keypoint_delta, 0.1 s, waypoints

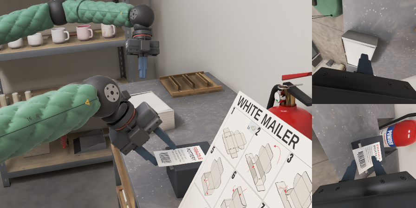R -16 437 834, 57 78 24, 78 -61 14, 45. L -74 402 1346, -5 90 -44, 95 17 25, 0. Base. Camera 1331, -3 36 93, 100 7 0

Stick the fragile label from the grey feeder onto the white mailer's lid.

R501500500499500500499500501 L511508506499492485500490483 B500500500
